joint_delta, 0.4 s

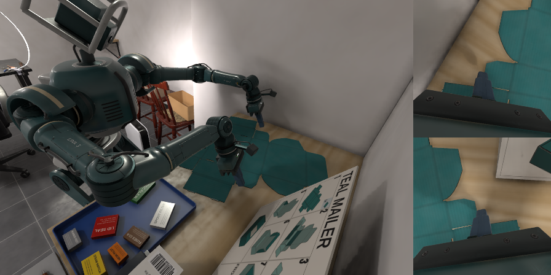R joints 85 22 -88 86 -117 82 72, 577 -74 32, 41 -5 -91, -11 -99 0, 0. L joints 78 50 -75 78 -107 71 22, 619 325 35, 40 -5 -92, -11 -99 1, 0. Torso joints 254. Base. Camera 593 -534 512, -23 79 -56, 96 29 1

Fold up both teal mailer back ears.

R475498486487477473503501 L467488494459494457475501
